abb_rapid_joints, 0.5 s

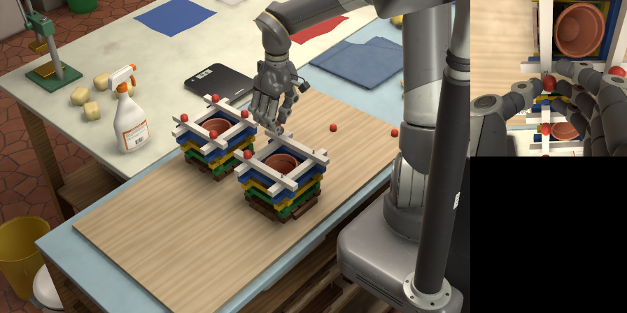R joints 59 27 58 110 -41 67 -97, 539 -77 214, 1 7 -100, 4 100 7, 16, tips 0 -19 175, 30 17 177, 0 20 178, -30 17 177. Torso joints 746. Base. Camera -416 905 1244, 58 -50 -64, -70 -71 -9
MoveAbsJ [58.7,26.6,58.0,110.1,-40.6,66.9,-96.8], vmax, fine, tool0;
g_MoveTo 16.3;
Set_thumb [0.0,-19.5,174.9];
Set_index [30.3,16.7,176.9];
Set_middle [0.0,20.2,178.5];
Set_ring [-30.3,16.6,177.0];
Set_torso [746.4];
Set_base [0.0,0.0,0.0];

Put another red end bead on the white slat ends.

MoveAbsJ [59.2,26.9,57.9,110.6,-40.5,66.5,-97.1], vmax, fine, tool0;
g_MoveTo 1.6;
Set_thumb [0.0,-16.0,173.7];
Set_index [30.3,16.6,176.9];
Set_middle [0.0,13.9,176.5];
Set_ring [-30.3,16.5,177.0];
